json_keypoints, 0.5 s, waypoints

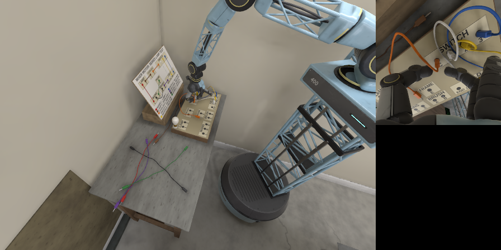R 488 -510 878, -6 -2 -100, -94 -34 6, 25, tips 0 -24 158, 30 116 165, 0 23 161, -30 123 159. Base. Camera 820 333 1732, -20 -58 -79, -96 26 6
{"arm": {"points": [495.5, -507.7, 997.9, 509.1, -502.3, 876.8, 467.2, -517.3, 879.6], "thumb": [0.0, -24.5, 158.3], "index": [30.3, 115.5, 164.8], "middle": [0.0, 23.4, 160.5], "ring": [-30.3, 122.5, 158.9]}, "base": [0.0, 0.0, 0.000]}

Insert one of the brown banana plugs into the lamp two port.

{"arm": {"points": [510.6, -465.1, 1048.9, 522.3, -457.8, 927.8, 481.3, -469.0, 930.7], "thumb": [0.0, -24.8, 158.2], "index": [30.3, 122.9, 158.9], "middle": [0.0, 22.6, 160.1], "ring": [-30.3, 124.6, 156.8]}}
